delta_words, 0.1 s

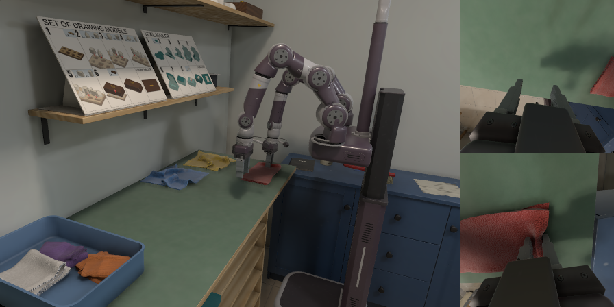R 245 586 1728, -6 99 -11, 42 12 90, 23. L 75 474 1282, 1 100 0, 39 0 92, 60. Base. Camera 1463, 1 29 96, 100 -5 0

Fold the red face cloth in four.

R left 1 down 2 near 3 tipnear 1 close 5 L right 0 open 1 B500500500
